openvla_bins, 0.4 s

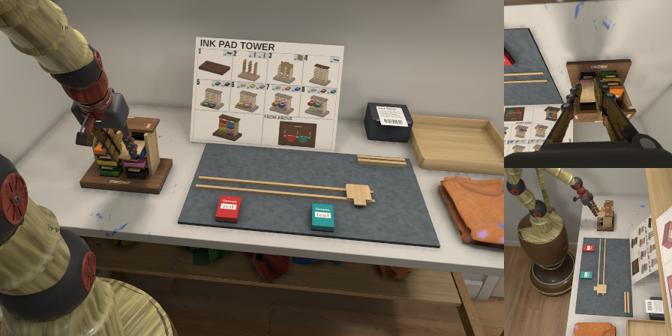R -292 -41 957, 3 48 87, -99 -8 7, 27. Base. Camera 662, 3 -81 -58

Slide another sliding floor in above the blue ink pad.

131 117 147 128 128 128 32 128 128 128
